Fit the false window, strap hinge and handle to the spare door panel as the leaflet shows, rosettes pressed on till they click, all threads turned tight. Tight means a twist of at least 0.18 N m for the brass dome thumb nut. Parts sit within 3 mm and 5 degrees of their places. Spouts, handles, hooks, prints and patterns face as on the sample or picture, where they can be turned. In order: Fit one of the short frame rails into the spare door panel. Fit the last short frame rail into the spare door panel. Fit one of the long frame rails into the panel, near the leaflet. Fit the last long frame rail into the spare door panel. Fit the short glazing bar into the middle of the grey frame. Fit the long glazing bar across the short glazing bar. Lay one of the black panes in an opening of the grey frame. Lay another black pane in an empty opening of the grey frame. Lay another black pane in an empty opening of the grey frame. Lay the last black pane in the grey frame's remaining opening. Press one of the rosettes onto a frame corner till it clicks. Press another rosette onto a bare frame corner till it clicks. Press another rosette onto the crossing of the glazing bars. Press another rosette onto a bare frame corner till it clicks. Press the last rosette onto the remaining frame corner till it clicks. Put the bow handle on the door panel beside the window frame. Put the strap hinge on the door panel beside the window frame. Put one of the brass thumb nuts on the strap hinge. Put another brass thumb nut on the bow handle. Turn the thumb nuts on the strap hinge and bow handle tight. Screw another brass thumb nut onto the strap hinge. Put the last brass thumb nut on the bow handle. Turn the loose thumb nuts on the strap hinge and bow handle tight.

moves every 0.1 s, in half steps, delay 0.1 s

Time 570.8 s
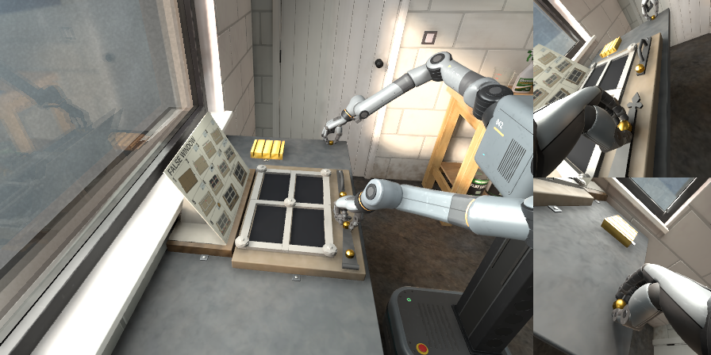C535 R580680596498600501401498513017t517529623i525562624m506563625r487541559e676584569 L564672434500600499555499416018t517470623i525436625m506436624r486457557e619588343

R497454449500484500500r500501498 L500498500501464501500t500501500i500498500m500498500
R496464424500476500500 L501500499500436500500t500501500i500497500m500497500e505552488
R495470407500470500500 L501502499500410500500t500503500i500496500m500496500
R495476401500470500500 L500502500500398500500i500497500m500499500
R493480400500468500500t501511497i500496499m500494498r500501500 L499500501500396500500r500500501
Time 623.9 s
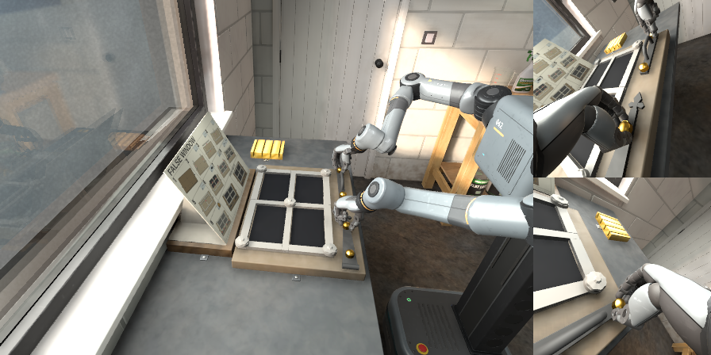C535 R574672517500600502448499585020t518528624i525565625m506565625r486542556e648601559 L564673434500600500566500425020t516472624i525434625m506436625r486457556e619588343

R503500500499410501500t499498500i500502500m500503500 L503500500500412500500t501502500i500497500m500498500
R503500500499398501500t499497499i500504500m500503500 L500500500501400501500t501503500i500496500m500498499
R503500500499392501500i500503500 L499500501501394501500e466536544
R504500498499392501500t500499500 L497498500499392501500
R503500500499394501500m500501500r500499504e543462512 L497498500499396501500e454526572
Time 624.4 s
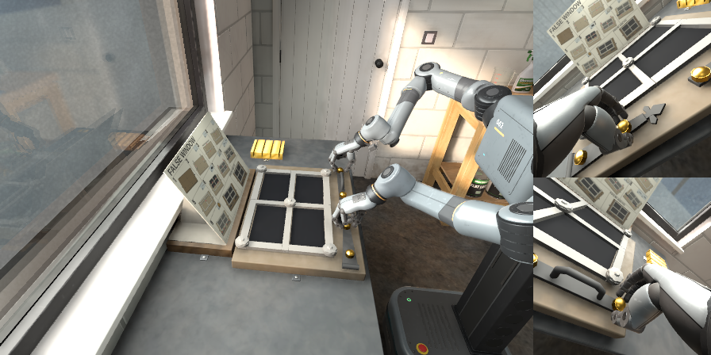C535 R574672517500600501401499510027t517525623i526569624m506568624r486542556e666593567 L564673434501600500600499508027t517475624i526430625m506433624r486457556e612598351

R500498500499412501500t500500501r500498506 L500500500499414501500m500499500r500501503
R499496499499432501500r500498507 L499498499499432501500i500501500r500501505
R501498499499442501500r500499506e491466492 L500500497499442499500r500501504e481516548
R500496500499446501500r500500504 L500500500499448499500r500501504
R499496501499454501500r500500503 L499498501500454500500m500499501r500501505
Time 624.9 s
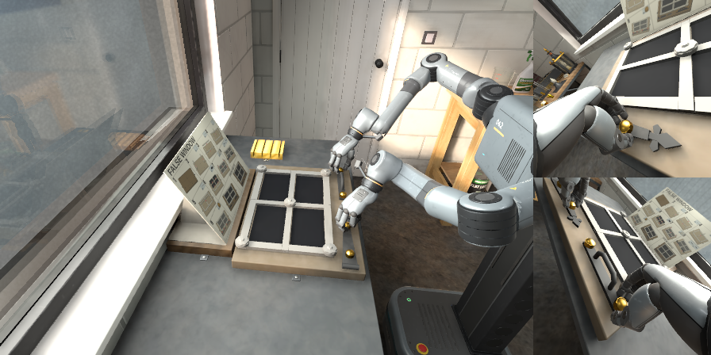C535 R574672517499600500416499446027t517525624i526569624m506569624r487540565e666584566 L564673434500600500574500567027t517475623i526431625m506432624r487459561e606604365

R501500501500464500500 L500500500500462500500r500501505
R501500499500478500500 L500498500499478501500
Lr500500502
hold
L501500499
